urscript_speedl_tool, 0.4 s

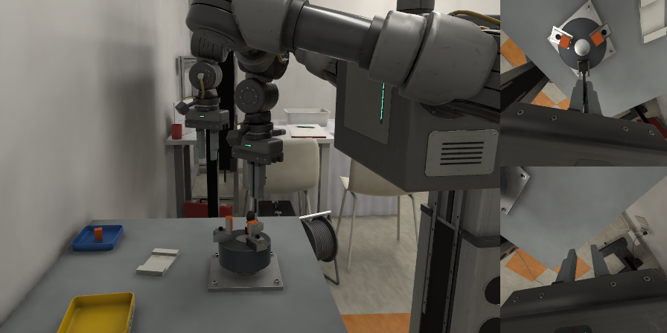R -113 255 1130, 0 100 0, -89 0 46, 26. L 14 286 898, 0 100 0, -70 0 71, 4. Base. Camera 457, 0 25 97, 100 0 0

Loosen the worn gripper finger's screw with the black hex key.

speedl(in_tool([0.000, 0.000, 0.000, 0.00, 0.00, 0.00]), a=5) # right
rq_move(194) # right
speedl(in_tool([0.004, 0.007, 0.000, 0.02, 0.00, -2.22]), a=5) # left
rq_move(255) # left
set_base([0.000, 0.000, 0.000])
